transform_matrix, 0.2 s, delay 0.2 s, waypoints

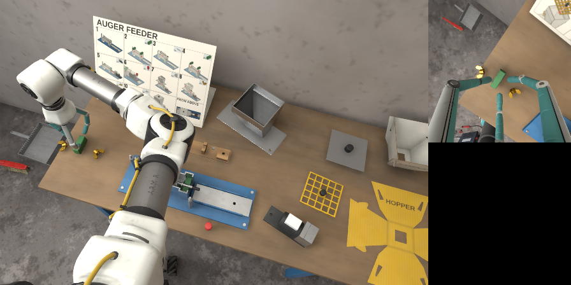R 548 67 70, 2 8 -100, -23 -97 -8, 43, tips 0 -28 200, 24 14 200, -24 14 200. Base. Camera 72 -327 933, 46 -6 -89, -5 -100 4
matrix: 0.973 -0.228 0.018 0.548 -0.229 -0.970 0.078 0.067 0.000 -0.080 -0.997 0.070; gripper: 0.043; thumb: 0.000 -0.028 0.200; index: 0.024 0.014 0.200; middle: -0.024 0.014 0.200
base: 0.000 0.000 0.000

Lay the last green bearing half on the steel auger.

matrix: 0.966 -0.256 0.021 0.549 -0.257 -0.963 0.084 0.069 -0.001 -0.086 -0.996 0.069
base: 0.000 0.001 0.000
